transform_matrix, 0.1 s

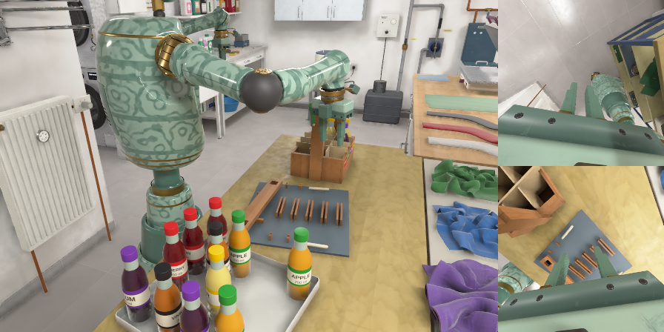R 428 -423 1064, 7 -1 -100, 36 -93 4, 47. L 414 494 1160, 0 0 -100, 3 -100 0, 16. Base. Camera -180 -1239 1440, 35 84 -42, 92 -39 -2
right matrix: 0.930 0.360 0.070 0.428 0.362 -0.932 -0.012 -0.423 0.061 0.037 -0.997 1.064; gripper: 0.047
left matrix: 1.000 0.027 0.001 0.414 0.027 -1.000 -0.002 0.494 0.001 0.002 -1.000 1.160; gripper: 0.016
base: 0.000 0.000 0.000

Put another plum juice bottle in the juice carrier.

right matrix: 0.953 0.293 0.077 0.380 0.295 -0.955 -0.015 -0.458 0.069 0.037 -0.997 1.064
left matrix: 1.000 0.027 0.002 0.414 0.027 -1.000 -0.002 0.494 0.002 0.002 -1.000 1.160
